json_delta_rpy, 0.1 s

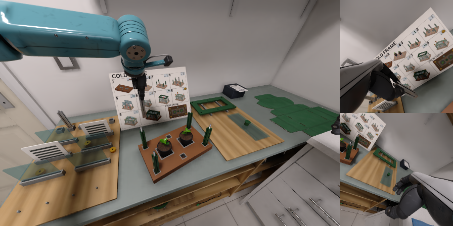R 425 -427 1051, 0 0 -100, 100 6 0, 46, tips 15 16 124, 24 77 125, 6 77 125. L 586 163 1055, 2 1 -100, -85 -53 -2, 4, tips 15 -32 124, 16 -58 125, 7 -44 63. Base. Head 6 37. Camera 199 9 1271, 79 8 -61, 10 -99 0

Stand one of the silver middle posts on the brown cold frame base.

{"left": {"position": {"x": -3.9, "y": -21.8, "z": -5.1}, "rotation": {"roll": 0.1, "pitch": -0.2, "yaw": 0.6}, "grip": 0.00}}
